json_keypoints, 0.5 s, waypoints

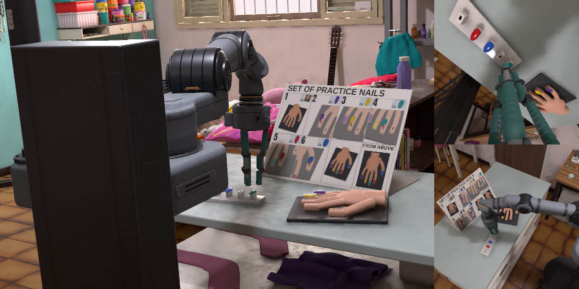R 653 195 66, -15 -3 -99, 98 12 -15, 24. Base. Camera -831 -757 577, 79 56 -23, 57 -82 -7
{"arm": {"points": [670.2, 198.7, 184.6, 630.9, 192.5, 69.2, 674.2, 197.8, 62.6]}, "base": [0.0, 0.0, 0.000]}

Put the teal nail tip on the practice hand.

{"arm": {"points": [668.1, 199.0, 162.5, 628.8, 192.9, 47.1, 672.2, 198.1, 40.6]}}
